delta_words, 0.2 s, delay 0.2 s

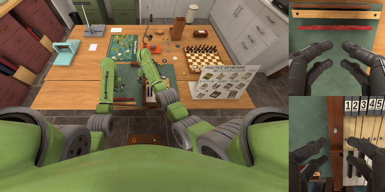R -1 668 480, 1 100 -2, 100 -1 -1, 34, tips 18 -25 147, 18 25 147, -18 25 147, -18 -25 147. L -198 642 383, -1 100 1, -100 -1 1, 14, tips 19 15 147, 18 -15 147, -18 -15 146, -18 15 146. Base. Head 0 63. Camera 1571, 0 89 45, 100 0 0

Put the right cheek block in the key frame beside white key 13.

R up 1 near 1 tipaway 0 close 1i500500500m500500500r500500500 L near 1 tipaway 0 close 1t500500500i500500500m500500500r500500500 B548478500 E500499
